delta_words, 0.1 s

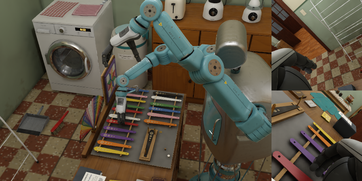R -119 1182 1183, 2 100 -4, -21 -4 -98, 28, tips 15 26 124, 23 69 125, 7 68 125. L -72 589 892, 0 100 0, 99 0 12, 96, tips 15 12 123, 21 -106 124, 4 -106 125. Base. Camera 1225, -3 63 77, 100 4 0

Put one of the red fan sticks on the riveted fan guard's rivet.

R down 6 open 1t500500500i500500500m500500500 L right 0 B500500500
